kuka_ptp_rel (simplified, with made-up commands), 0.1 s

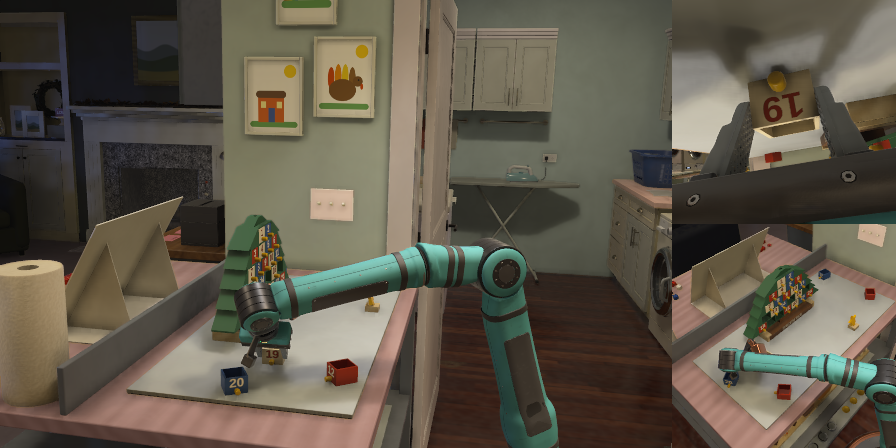R joints -34 10 90 -40 96 113, 677 242 42, 15 -67 -73, 98 21 0, 50. Base. Camera 72 1576 638, 31 -93 -19, -95 -32 2

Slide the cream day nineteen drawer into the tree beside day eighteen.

PTP_REL {A1 0.10, A2 -0.52, A3 0.03, A4 -0.08, A5 -0.67, A6 -1.55}
GRIP(43.8)
